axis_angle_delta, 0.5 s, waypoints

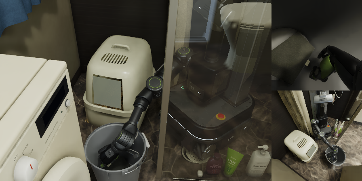R 625 -46 102, -22 -46 -86, 97 0 -25, 22, tips 19 24 97, 20 75 98, 6 49 65, -12 46 59, -26 45 53. Camera 972 710 1241, -43 -64 -64, -83 56 0

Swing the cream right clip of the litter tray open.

position: 0.0 0.0 1.4; gripper: 2.2; thumb: 0.0 0.0 0.0; index: 0.0 0.1 0.0; middle: 0.0 0.1 0.5; ring: 0.0 0.0 0.4; little: 0.0 -0.1 0.5
